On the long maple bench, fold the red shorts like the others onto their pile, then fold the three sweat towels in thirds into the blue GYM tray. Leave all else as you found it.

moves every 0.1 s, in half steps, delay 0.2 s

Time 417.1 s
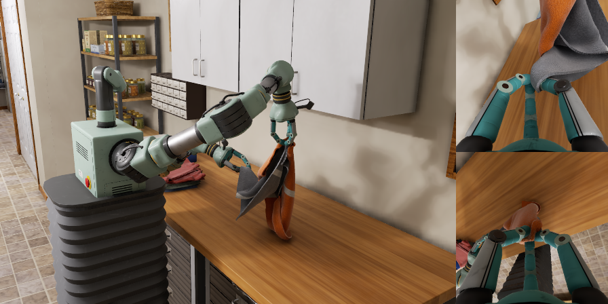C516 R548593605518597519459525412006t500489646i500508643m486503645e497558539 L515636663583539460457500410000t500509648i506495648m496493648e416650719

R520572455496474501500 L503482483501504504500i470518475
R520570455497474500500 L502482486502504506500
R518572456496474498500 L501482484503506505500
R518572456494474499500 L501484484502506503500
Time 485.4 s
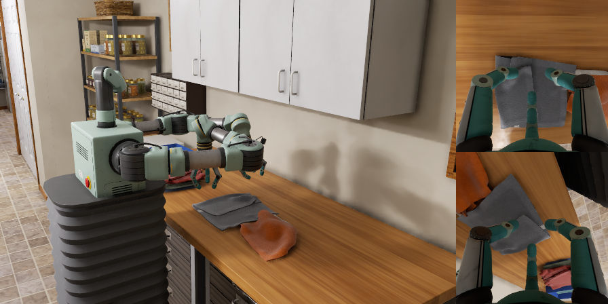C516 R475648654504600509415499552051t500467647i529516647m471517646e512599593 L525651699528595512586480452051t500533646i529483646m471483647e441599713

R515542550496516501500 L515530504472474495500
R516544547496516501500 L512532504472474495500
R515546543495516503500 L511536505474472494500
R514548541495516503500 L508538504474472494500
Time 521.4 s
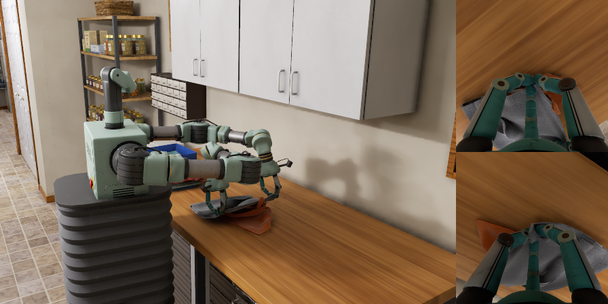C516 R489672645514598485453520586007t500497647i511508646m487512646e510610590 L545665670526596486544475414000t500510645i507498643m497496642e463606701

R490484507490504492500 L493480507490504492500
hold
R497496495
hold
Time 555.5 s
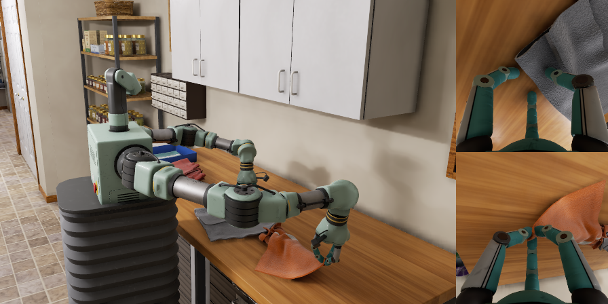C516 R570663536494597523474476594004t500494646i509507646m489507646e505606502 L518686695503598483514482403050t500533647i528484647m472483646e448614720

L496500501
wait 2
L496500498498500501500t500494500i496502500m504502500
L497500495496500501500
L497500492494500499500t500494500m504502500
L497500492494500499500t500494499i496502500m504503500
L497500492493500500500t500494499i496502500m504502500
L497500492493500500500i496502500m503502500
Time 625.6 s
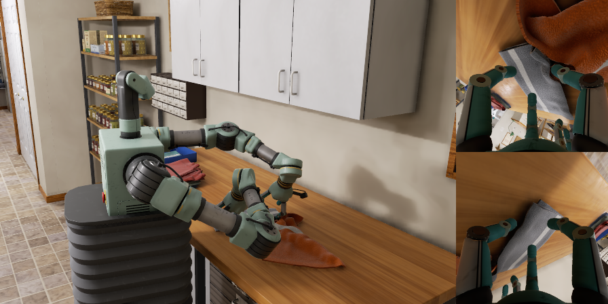C516 R499675631480585549467447578058t500463647i532519647m468518647e520646537 L542672652481586547533551421063t500544646i533481647m467481647e493598654

R501442460474498491500 L497446495480498492500
R505444458477496492500 L497448495483496493500t500498500
R505446455480494492500 L495452493485494493500
R508448453482494491500 L494452492485494493500
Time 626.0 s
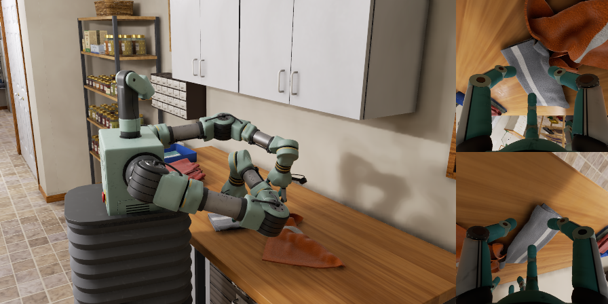C516 R499663623487594532464465586059t500462647i532519647m468519647e526631540 L543661651486594532537535414060t500539646i533481647m467481647e490591664

R507450451482494491500 L491454491485494493500
R509450450480492492500 L490456492485494493500
R510452452479494490500 L488458494485494493500
R511456453480494492500 L488462494485494493500
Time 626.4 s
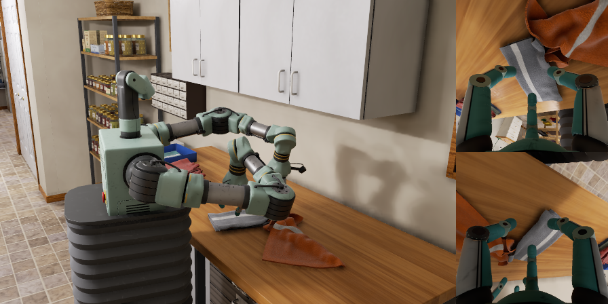C516 R501654613492598520458478588059t500462647i532519647m468519647e530618539 L542652650490597523541525412059t500537646i533481647m467481647e487586669

R510464459483496493500 L491468494487494495500
R509472467488496494500 L492476496491496497500
R503484481493498497500 L494486495
R501492492
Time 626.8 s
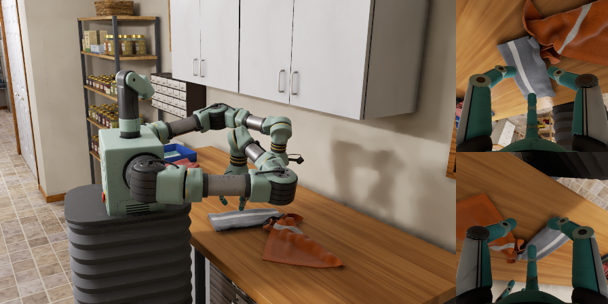C516 R504646605496600508455491589059t500462647i532519647m468519647e532605537 L541646648493599514546515412059t500537646i533481647m467481647e483583675

hold
hold
hold
hold
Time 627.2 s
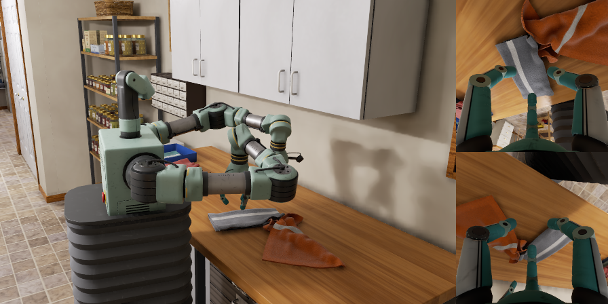C516 R505645603497600506454493588059t500462647i532519647m468519647e532602536 L541645648493599513546514412059t500537646i533481647m467481647e483583676

B501494503
L497498500 B502485507
B504473513
L504498488500500500500 B506463518
B507455522
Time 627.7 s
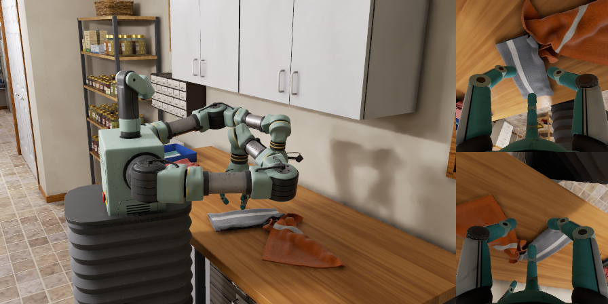C516 R505645603497600506453493588059t500462647i532519647m468519647e534602535 L541645648494599512547514413059t500537646i533481647m467481647e483583674

B508448525
B510443527
B510440529
B510439529
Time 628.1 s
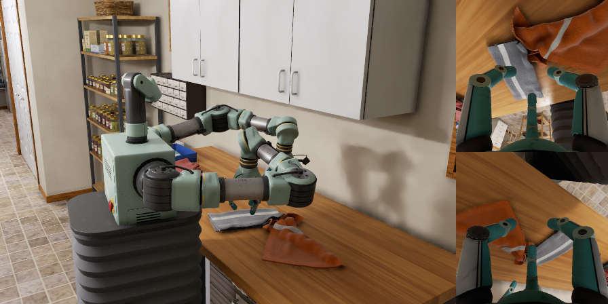C516 R512645592496600506449493585059t500462647i532519647m468519647e545603526 L545645639493599512551514415059t500537646i533481647m467481647e487583661

B510441529
B510444527
B508449525
B507456521
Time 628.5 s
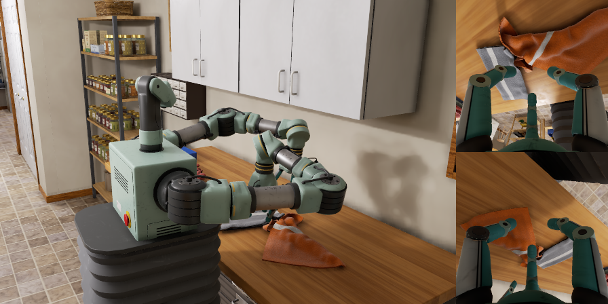C516 R525645576496600506440493580059t500462647i532519647m468519647e562602515 L554645626492599511559514421059t500537646i533481647m467481647e492583645

B506465517
B504474512
B502485508
hold
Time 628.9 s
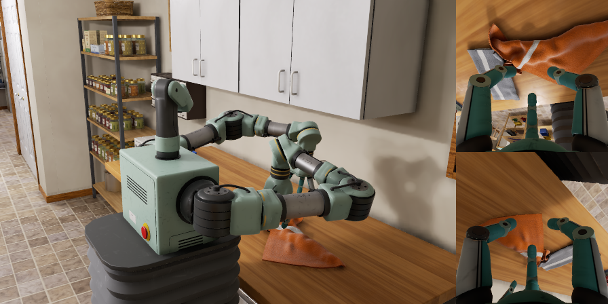C516 R535645567495600506436492576059t500462647i532519647m468519647e576602508 L560645618491599511564514424059t500537646i533481647m467481647e497583633

hold
hold
hold
hold
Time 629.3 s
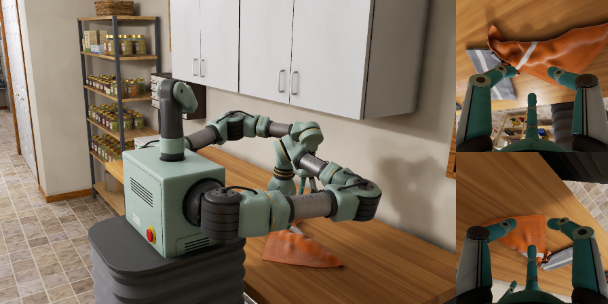C516 R537645565495600505434493575059t500462647i532519647m468519647e579602508 L561645617491599510565514426059t500537646i533481647m467481647e498583631

hold
hold
hold
hold
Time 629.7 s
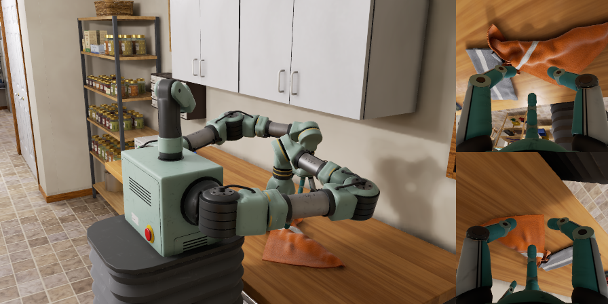C516 R536645565496600505434493575059t500462647i532519647m468519647e579602507 L561645617491599510565514426059t500537646i533481647m467481647e498583630

hold
hold
R499498498500492500500t500503500i497498500m502499500 L493496500500498500500t500498500i498501500m503501500
R499500498500484500500t500506500i495497500m504497500 L487494502499496498500i496502499m504502499
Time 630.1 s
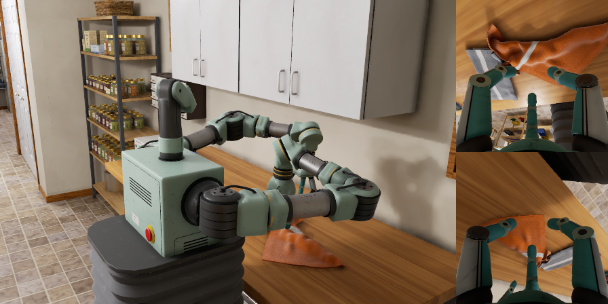C516 R537645565495600505434493575059t500462647i532519647m468519647e579602507 L561645617491599510565514426059t500537646i533481647m467481647e498583630

R499500498500472497500 L479492505498494497500t500491498i488507496m513507496
R498502501500464497500t500505500i496497500m504497500 L473492507498492497500t500499500i498501500m502501500
R497502502500458497500t500504499i495497499m505498499 L470492509498490497500t500491498i489506497m511506497
R497502502499456498500t500510497i488493496m512493496 L470490509498490497500t500502501i503498502m496498502
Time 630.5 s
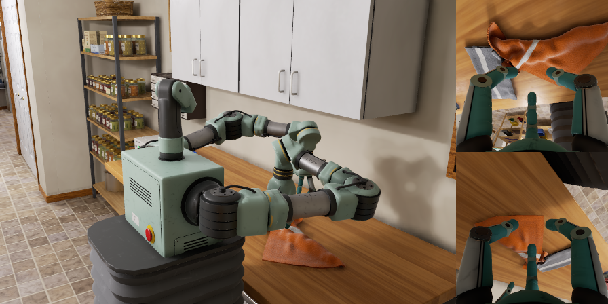C516 R537645565495600505429493570052t500466647i530517647m470517647e579602507 L560645618491599510567513427055t500536646i531482646m470482646e496583632

R498502501499456498500t500501500i499500500m501500500 L470490509498492497500t500501501
R498502501499458496500t500498501 L471492508496492498500
R498502501500458497500 L471492508496490498500
R497502500500458497500 L471492508496490498500
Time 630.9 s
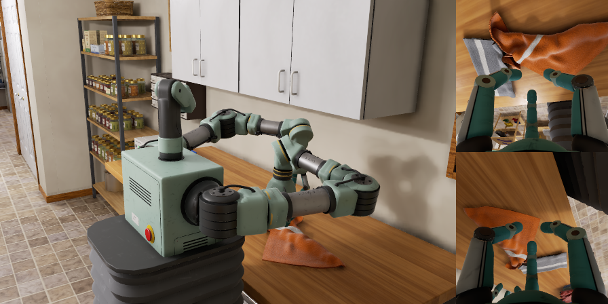C516 R537646566495600503411494546033t500475645i521512645m479512645e579599507 L554643620493599508572510431044t500532646i526485646m474485646e491582637

R497504500499458498500 L470492506498490497500
R498504501500458497500i501500500 L471492508498490497500
R498504501500458497500 L473492507498490497500
R498502501500456497500 L473492507498492497500
